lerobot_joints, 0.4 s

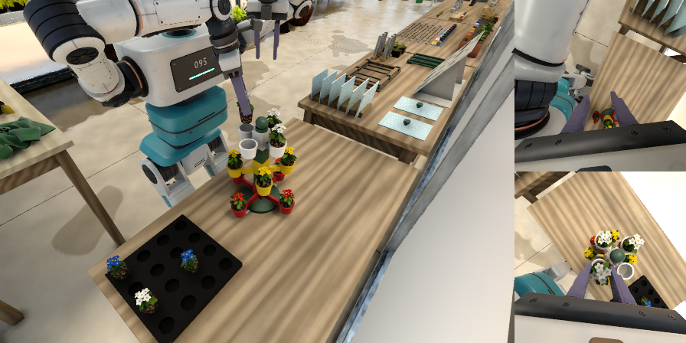R joints 133 23 -94 116 -59 76 46, 330 -1 366, 17 17 -97, 71 -71 0, 42. L joints 132 67 -72 132 -35 115 -158, 199 260 409, 0 0 -100, 86 51 0, 50. Torso joints 324. Base. Camera 787 -501 749, -46 56 -69, 77 64 0
{"right_j1.pos": 132.9, "right_j2.pos": 23.4, "right_j3.pos": -94.2, "right_j4.pos": 115.6, "right_j5.pos": -59.0, "right_j6.pos": 75.5, "right_j7.pos": 45.6, "right_grip.pos": 33, "left_j1.pos": 132.1, "left_j2.pos": 67.1, "left_j3.pos": -72.5, "left_j4.pos": 132.4, "left_j5.pos": -35.0, "left_j6.pos": 115.2, "left_j7.pos": -157.8, "left_grip.pos": 39, "t1.pos": 323.7, "forward.pos": 0.0, "left.pos": 0.0, "turn_left.pos": 0.0}

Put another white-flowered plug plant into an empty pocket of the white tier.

{"right_j1.pos": 130.5, "right_j2.pos": 22.8, "right_j3.pos": -98.6, "right_j4.pos": 120.6, "right_j5.pos": -64.4, "right_j6.pos": 69.5, "right_j7.pos": 49.0, "right_grip.pos": 31, "left_j1.pos": 132.1, "left_j2.pos": 67.1, "left_j3.pos": -72.5, "left_j4.pos": 132.5, "left_j5.pos": -35.0, "left_j6.pos": 115.2, "left_j7.pos": -157.7, "left_grip.pos": 39, "t1.pos": 323.9, "forward.pos": -0.2, "left.pos": 0.0, "turn_left.pos": 0.0}
